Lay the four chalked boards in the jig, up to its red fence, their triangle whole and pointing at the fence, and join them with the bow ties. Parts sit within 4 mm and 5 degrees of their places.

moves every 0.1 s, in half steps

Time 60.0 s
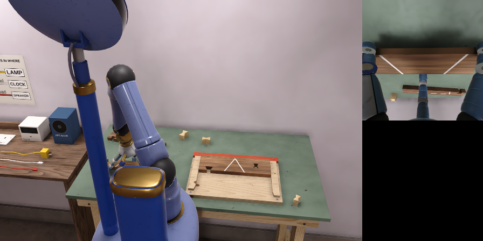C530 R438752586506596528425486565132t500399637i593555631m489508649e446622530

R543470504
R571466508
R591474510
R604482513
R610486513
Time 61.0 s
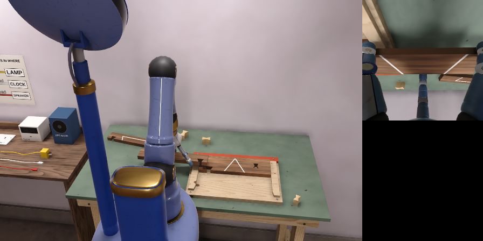C530 R488744589505596528424486564132t500399637i592555631m489508649e482615528

R611496482
R609498472499500499500
R609500463
R603502455
R601502448501500499500
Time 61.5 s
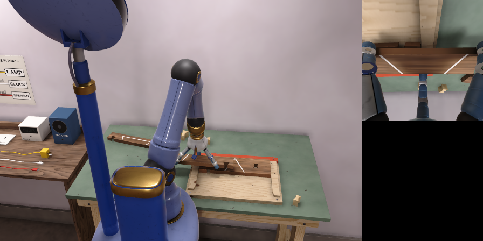C530 R516744580505596527424486563132t500399637i592555631m489508649e501616521

R596504441
R595506437500500500500
R593506436
R592508437
R585510442500500497500
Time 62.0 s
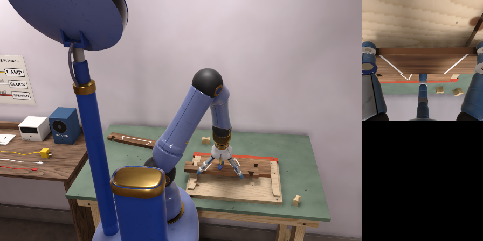C530 R540746564505596528423486563132t500399637i592555631m489508649e518618506

R574514448
R555516460500500497500
R537514474
R519508488
R507502495499502499500
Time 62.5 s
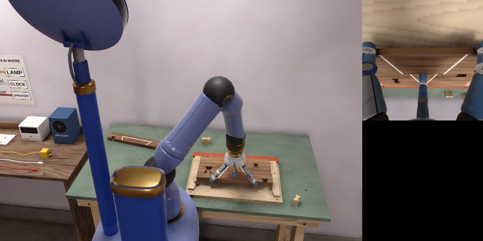C530 R551750557506596528423487562132t500399637i592555631m489508649e526622499

hold
hold
hold
R497504503500500503500
R496512507497500506500
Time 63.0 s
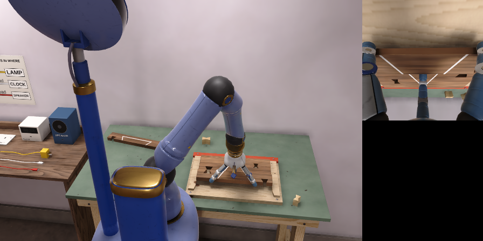C530 R550751557505596528423486563132t500399637i592555631m489508649e526622500

R497514506
R500512503
R503508500
R506506500
R504508498501500499500
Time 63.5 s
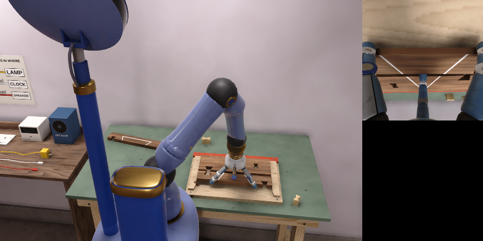C530 R551754558504596527424486563132t500399637i592555631m489508649e528625501

R501510499500500497500
R499512499498500496500
R499510501
R499506501
hold
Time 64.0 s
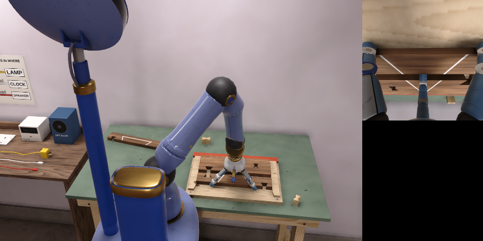C530 R551756558506596526423488563132t500399637i592555631m489508649e528625505

hold
Rt500493494i500497501m495503500
Rt500485487i500495502m494504499
Rt500486487i499494503m494504499
R500500500501500499500t500493493i499498501m493504500
Rt500502502i500502500m496502500
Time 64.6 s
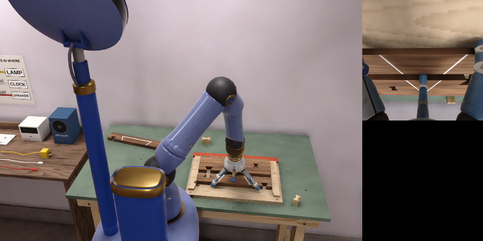C530 R551756558506596526423488563142t500386625i592550633m483511648e528625505

Rt500505505i500505499m498500500
Ri499506498m500499500
Rt500503502i498503499
Ri500501498
Ri500498500
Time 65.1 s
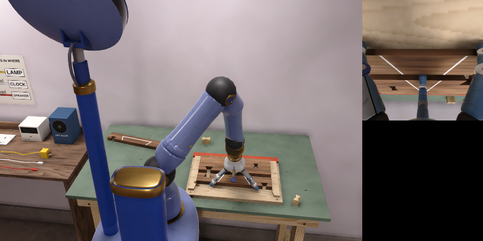C530 R551756558507596527423488563142t500391630i591556631m480512648e528625505

Ri500497501
Rt500501501i500498501
Rt500502501m499500499
R500494500511498499500t500502501
R501488501521498500500t500501501
R506488505521498500500t500501501
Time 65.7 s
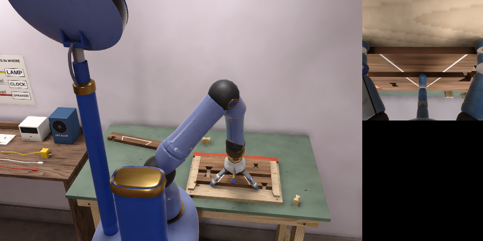C530 R551755558507593535423482561142t500393631i592553631m479512647e530626500

R508492515514498499500
R507496522508500500500i499499502
R508498524t500505504i497498504
R510500522t500508506i496497505
R508500521t500509507i497499504
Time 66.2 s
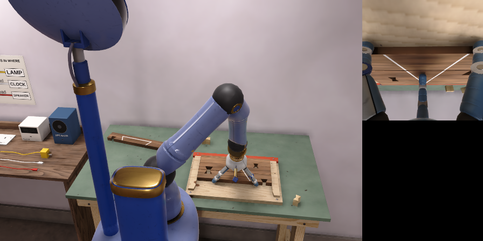C530 R553754564507591540422479560137t500399636i591552634m479512647e533628498

R505500512t500509507i499500501
R502500507501498499500t500507505i502504496
R502500507t500503502i503506495
Rt500498498i503506495
Rt500493495i503506495
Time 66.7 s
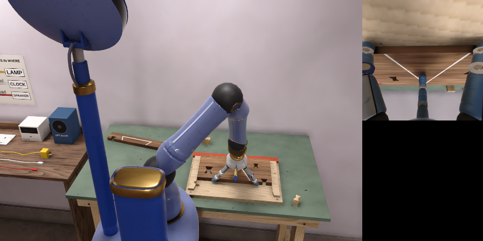C530 R554754564507592540423480560140t500398636i594555631m479512647e532628499

Rt500491493i503505495
R500496503500498500500t500493494i504504495
R497476497494498500500t500498498i503499498
R490456496490500502500t500501500i503499498
R461458516492502503500t500503502
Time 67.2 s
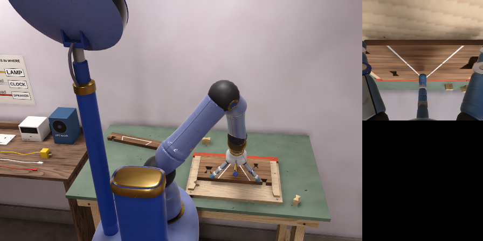C530 R552748564506593536423482561142t500391629i599557626m479512647e529625498

R431472543494504503500t500503502
R411482563t500503502
R407486567497504503500m499500500
R406488566
R406488568497504503500
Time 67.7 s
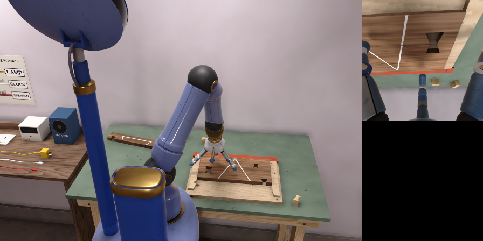C530 R529744580506594534425482564142t500394632i599557625m479512647e514618513

R406488568497504503500
R406488568499504501500
R404490567499504501500
R404492567499504501500
R406494568499504501500
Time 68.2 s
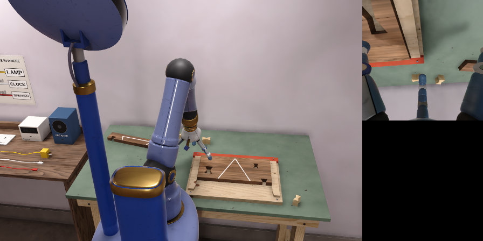C530 R505741598506595531428482567142t500394632i599557625m478512647e497617527

R404496567499504501500
R404498567499504501500
R404500567499504501500
R406502568500504500500
R406504568500504500500
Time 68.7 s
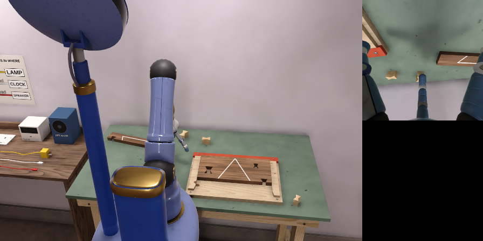C530 R480741616507595530431483571142t500394632i599557625m478512647e482622540

R407506567500504500500
R407508567500506500500
R407510567
R404510567501504499500
R407512567501504499500
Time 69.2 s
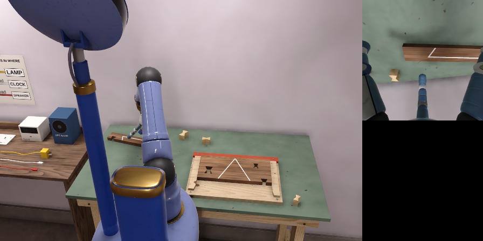C530 R455743634509595528434485574142t500394632i599557625m478512647e467634552

R410514564501506499500
R418522561500504500500
R428530553500504500500
R448532539
R467530524
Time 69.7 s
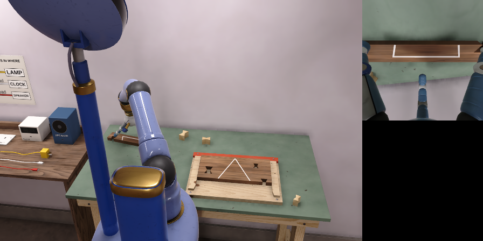C530 R437749646511596527437486576142t500394632i599557625m478512647e455652562

R485518511
R496506504
hold
hold
hold
Rt500502502
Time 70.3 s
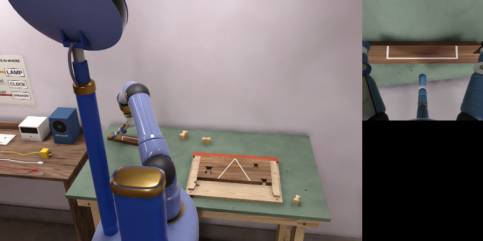C530 R435752648511595528437485576142t500395633i599557626m478512647e454655563

Rt500499500i498499503
Rt500499499
Rt500499499i497498503
Ri496498504
Ri496498504
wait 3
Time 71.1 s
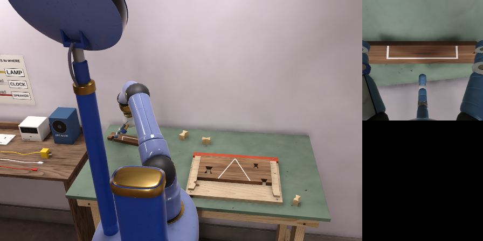C530 R435752648511595528437485576142t500394632i593553632m478512647e454654563

R501514499
R503528500
R501534501
R501532501
R503526503
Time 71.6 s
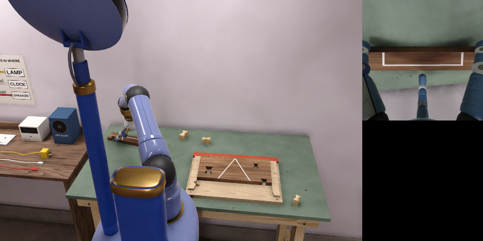C530 R436758648511596527437485576142t500394632i593553632m478512647e453658564

R503516506
R502508504
hold
R500500500
hold
Rm508496500
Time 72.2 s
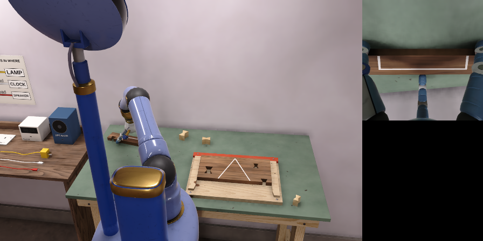C530 R436761649511595528437485576142t500394632i593553632m479512647e453660565

Rm506497501
Rm507496501
Rm509495499
Rm510494497
Rm511494496
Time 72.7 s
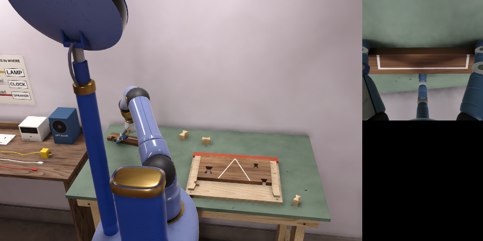C530 R436761649511595528437485576135t500393631i593553632m489506648e453660565

Rt500502502i499500500m512493494
Rt500506505i501502498m513493493
Rt500509507i500503498
Rt500509507i497503500
R500500500500500500500t500509507i495504501
Ri493504503
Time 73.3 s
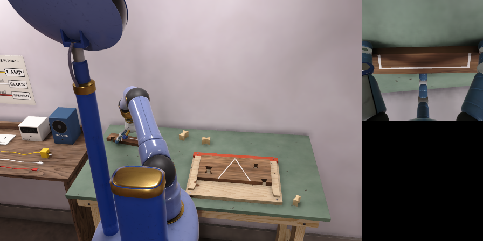C530 R436760649511596527437486576134t500396634i595554629m491507647e453660565

hold
R500498500
R500484500
R500470503
R501460501
